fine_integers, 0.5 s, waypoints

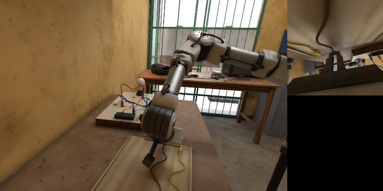R 664 157 41, 0 -72 -69, 100 -1 2, 11. Base. Camera 610 628 360, 27 -91 -31, -96 -29 3
66441,15707,4150,17601,17197,-7340,1089,0,0,0

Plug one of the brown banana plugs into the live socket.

70273,12826,9987,20746,17235,-4332,0,-11,-1,-1
